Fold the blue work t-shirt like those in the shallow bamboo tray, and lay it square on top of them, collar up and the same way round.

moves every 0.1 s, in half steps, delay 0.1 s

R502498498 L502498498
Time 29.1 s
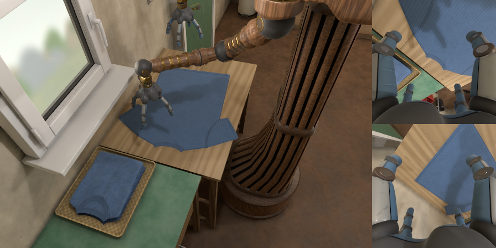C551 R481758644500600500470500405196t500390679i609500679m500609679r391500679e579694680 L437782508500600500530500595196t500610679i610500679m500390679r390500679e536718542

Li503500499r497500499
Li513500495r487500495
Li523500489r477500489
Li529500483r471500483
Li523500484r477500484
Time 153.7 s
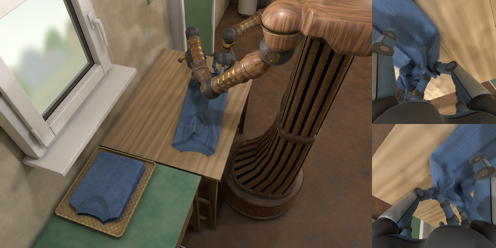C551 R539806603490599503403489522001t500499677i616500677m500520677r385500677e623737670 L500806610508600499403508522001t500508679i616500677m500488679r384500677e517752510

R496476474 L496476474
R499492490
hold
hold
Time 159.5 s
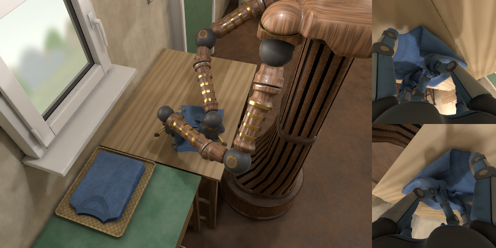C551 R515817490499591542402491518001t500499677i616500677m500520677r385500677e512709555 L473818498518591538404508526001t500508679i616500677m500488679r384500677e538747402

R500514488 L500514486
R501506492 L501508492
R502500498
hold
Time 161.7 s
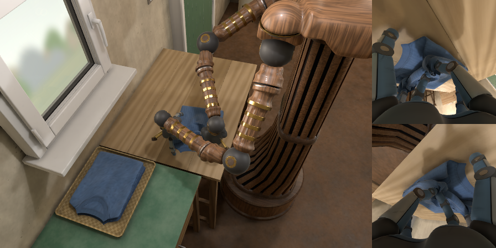C551 R518820486498591542402490517001t500499677i616500677m500520677r385500677e515711550 L469821495518591537404508526001t500508679i616500677m500488679r384500677e537746402

R508500497 L498498500
R506498499 L500498500
hold
R504498501
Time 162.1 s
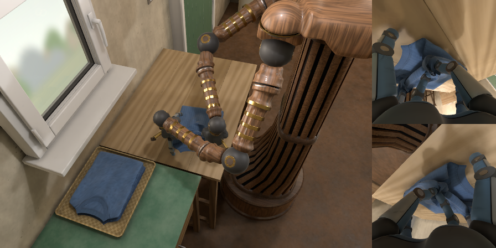C551 R519820485498591542402490517001t500499677i616500677m500520677r385500677e515711550 L468821495518591537404508526001t500508679i616500677m500488679r384500677e536746403

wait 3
R502500498 L502500498
R499500496 L499500496e503506504
R501500494 L499500492
R501500492 L501500492
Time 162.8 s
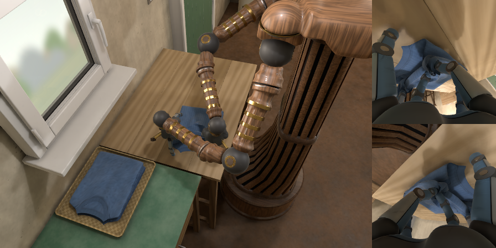C551 R519821484499591542402490517001t500499677i616500677m500520677r385500677e515711549 L468821494518591538404508525001t500508679i616500677m500488679r384500677e536747403

R501500492 L501498492
R501500496t500525481i499500500m500462473 L501498494m500543464
Rt500520486i498500501m500469480r501500501 Lt500476483i508500496m500535474r493500496
R502498500t500514490m500476486 Lt500491494i517500491m500516491r480500488
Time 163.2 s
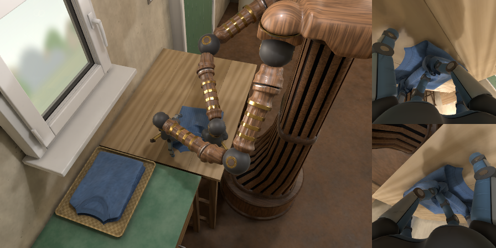C551 R519821483499591542402490517001t500499677i615500677m500520677r385500677e516712547 L468821493518591538404508526001t500508679i616500677m500488679r384500677e537746402

Rt500511493m500481490 Lt500503499i523500487m500501499r479500487
Rt500508494i501500500m500485492 Lt500504500i520500487m500499500r484500489
Rt500507496m500488494r500500499 Lt500503499i514500489r487500490
Rt500506496m500489494r499500499 Lt500504499i508500493m500497500
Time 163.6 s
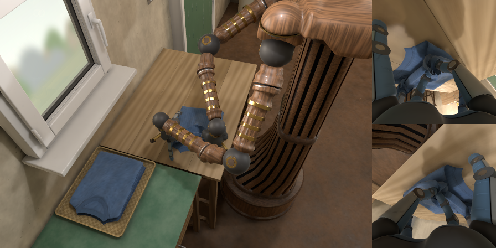C551 R519821482499591542402490517002t500498677i614500678m500520678r386500678e516712547 L468821493518591537404508526005t500512679i638500665m500488679r364500665e537746402

Rt500502498i508500496m500490496r491500495 Lt500504500i504500496m500496500r492500494
Rt500493500i517500491m500493499r483500491 Lt500503500i505500496r496500497
Rt500487502i529500481m500496501r477500486 Lt500501500m500499500
Rt500488501i523500484r481500488 L502498500t500499500
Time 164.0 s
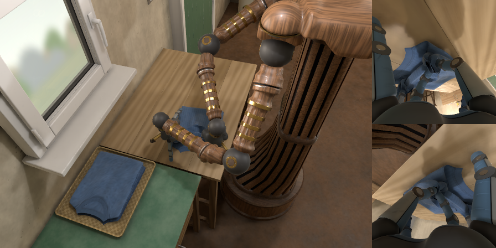C551 R519821482499591542402490517004t500495678i622500674m500518678r378500674e516712547 L468821493518591537404508526013t500517679i642500661m500484679r354500657e537746402

Rr486500490 Li501500499
Rt500497500i506500495r491500493 Lt500497498i498500501m500506497r503500502
Rr494500495 Lt500494497i493500506m500510495r507500506
Rt500498500m500503500r496500497 Li493500506
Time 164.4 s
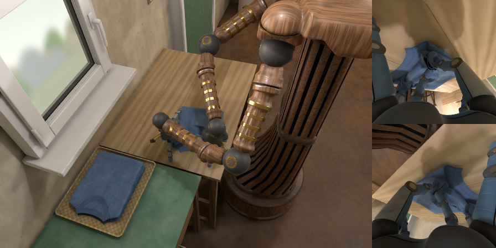C551 R519821482499591542402490517013t500484679i645500659m500516679r358500661e516712547 L467821492518591537404508526011t500515678i645500658m500485678r354500658e537746402

Lt500498499i497500503m500503498r503500503
R502498500 Lt500504501i503500498m500496501r497500498
Lt500506502i506500495m500492502r495500495
Lt500506502m500492503r495500496
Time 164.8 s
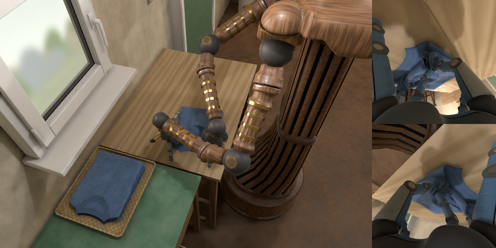C551 R519821482499591542402490517017t500482679i646500657m500518679r354500657e516712547 L467821492518591537404508526005t500513677i641500662m500488676r359500662e537746402

Li503500497m500495502
Rt500497500m500503500 Lt500504501m500496501r496500496
L502498500t500503500m500497500r497500497
Li503500497m500497500
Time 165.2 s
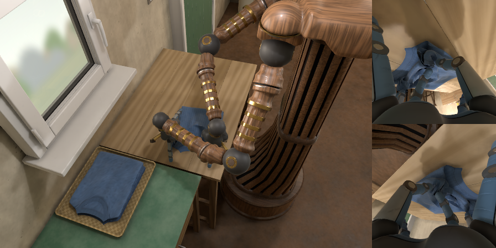C551 R519821482499591542402490517018t500481679i646500657m500519679r354500658e516712547 L467821492518591537404508526019t500519679i644500659m500481679r356500659e537746402

Lr496500496
R502500500t500497500m500503500 Lt500502500m500497500r496500496
Rt500496500m500503500 Lt500503500m500497500
R502498500m500503500 L502498500m500497500
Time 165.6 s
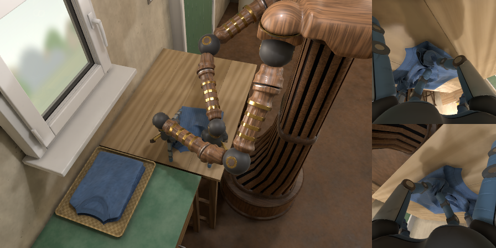C551 R519821482499591542402490518025t500477679i646500657m500522679r354500658e516712547 L467821492518591537404508526025t500522679i643500660m500478679r357500660e537746402

Lr497500497
Rt500497500m500503500 Lt500503500m500497500
Rm500503500 Lt500503500m500497500
R502498500m500503500 L502498500t500503500m500497500r495500496
